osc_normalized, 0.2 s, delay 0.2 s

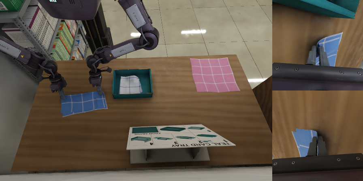R 394 -128 25, 48 12 -87, -84 -22 -50, 2. L 336 102 26, 48 13 -87, 84 21 50, 7. Base. Camera 742 401 871, -46 -7 -88, -11 99 -2

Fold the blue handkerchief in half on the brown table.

[-0.022, -0.006, 0.008, 0.000, 0.000, 0.000, 0.63, -0.022, -0.007, 0.003, 0.000, -0.012, 0.000, 0.63, 0.000, 0.000, 0.000]
